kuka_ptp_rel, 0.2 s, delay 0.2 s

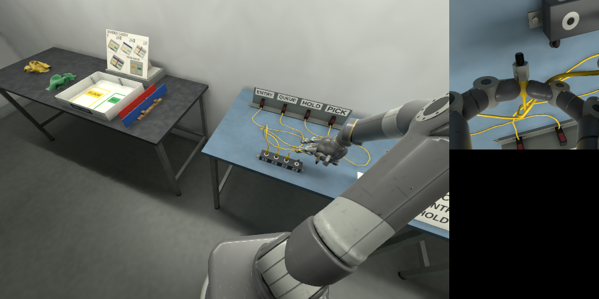R joints 66 39 28 107 -18 28 -91, 528 -366 95, 32 -1 -95, 64 74 20, 5, tips 0 -16 158, 30 95 176, 0 12 160, -30 98 175. Torso joints 829. Base. Camera 16 149 833, 63 -6 -77, -10 -100 0

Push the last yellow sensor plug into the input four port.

PTP_REL {A1 6.59, A2 -1.33, A3 5.59, A4 6.97, A5 2.45, A6 -12.81, A7 0.64}
GRIP(0.0)
